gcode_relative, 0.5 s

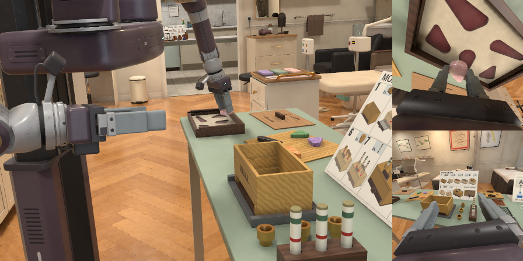R 201 -337 279, 87 49 -7, 49 -86 13, 94. L 263 629 73, 23 15 -96, -59 81 -1, 42. Base. Camera 361 -947 430, -13 95 -27, 99 12 -5

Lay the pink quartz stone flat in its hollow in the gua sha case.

T1 G91 G1 X-0.4 Y0.1 Z0.1
T2 G91 G1 X-21.9 Y14.3 Z-8.9 A0.5 B0.2 C0.6 S31.8
